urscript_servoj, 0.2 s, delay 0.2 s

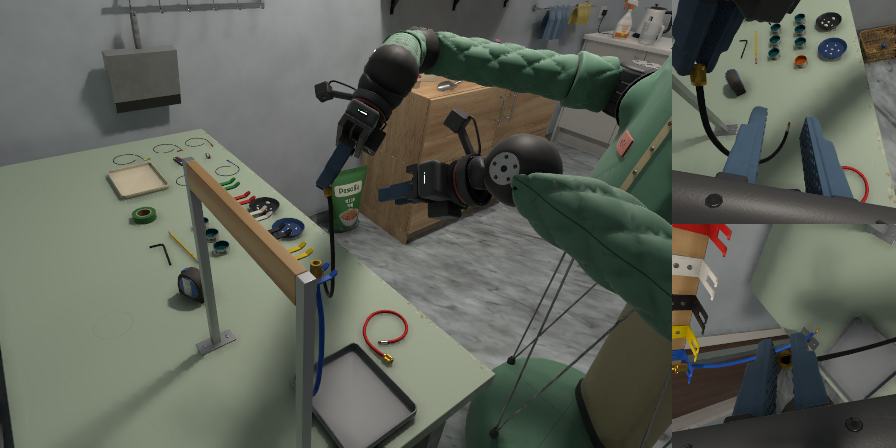R joints 94 10 -83 97 -111 56 97, 756 332 365, 39 63 -67, 11 -76 -64, 13. L joints 56 84 -45 136 -103 45 -7, 646 326 350, 69 -49 -54, -72 -57 -40, 28. Torso joints 634. Camera 667 927 687, 9 -83 -55, -99 -15 5
servoj([1.6461, 0.1712, -1.4542, 1.6922, -1.9422, 0.9702, 1.6849]) # right
rq_move(226) # right
servoj([0.9763, 1.4704, -0.7928, 2.3661, -1.8024, 0.7769, -0.1174]) # left
rq_move(191) # left
set_torso([0.634])

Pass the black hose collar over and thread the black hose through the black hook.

servoj([1.7566, 0.0539, -1.5220, 1.5950, -1.9038, 1.0177, 1.3312]) # right
rq_move(255) # right
servoj([0.9181, 1.5978, -0.8258, 2.4147, -1.8063, 0.7052, 0.0928]) # left
set_torso([0.632])
